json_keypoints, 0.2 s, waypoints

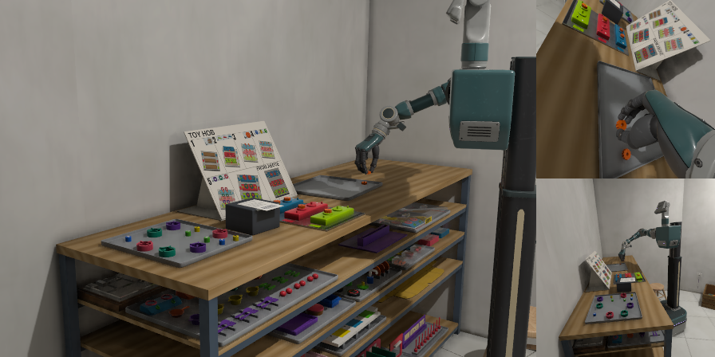R 388 -405 76, -1 0 -100, 75 66 -1, 15, tips 15 31 125, 24 61 126, 6 61 126, -9 41 60, -21 40 54. Base. Camera 139 1825 484, 27 -94 -20, -96 -28 0
{"arm": {"points": [388.8, -404.3, 195.7, 374.6, -416.1, 75.8, 401.0, -393.2, 75.5], "thumb": [14.6, 30.9, 124.7], "index": [24.1, 60.6, 126.0], "middle": [6.2, 61.3, 125.9], "ring": [-9.5, 40.5, 60.3], "little": [-21.3, 40.4, 54.1]}, "base": [0.0, 0.0, 0.000]}

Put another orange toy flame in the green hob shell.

{"arm": {"points": [394.4, -350.1, 196.1, 385.4, -356.8, 76.2, 401.3, -343.9, 76.0], "thumb": [16.3, 40.2, 122.9], "index": [22.9, 55.9, 124.6], "middle": [6.1, 56.8, 124.4], "ring": [-10.5, 41.5, 58.3], "little": [-21.3, 41.4, 52.1]}}
